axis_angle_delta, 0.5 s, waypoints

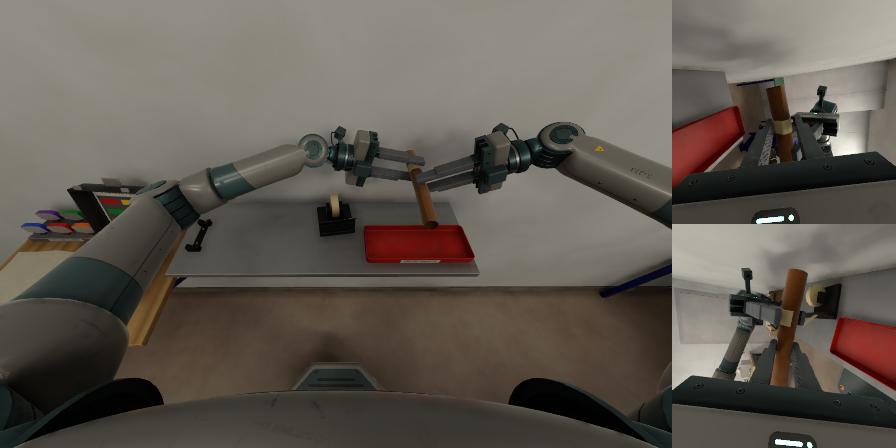R 536 -206 1147, 0 92 -39, 0 -39 -92, 27. L 592 -200 1147, 0 -98 -20, 0 -20 98, 38. Base. Head 0 52. Camera 133 -2 1507, 62 0 -79, 0 -100 0

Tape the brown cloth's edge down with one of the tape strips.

right position: 0.0 -0.1 0.2; rotation: 0.99 0.01 -0.12 3.2; gripper: 0.0
left position: 0.0 0.1 0.0; rotation: -0.99 0.02 0.14 3.5; gripper: 0.5
base: 0.0 0.0 0.0
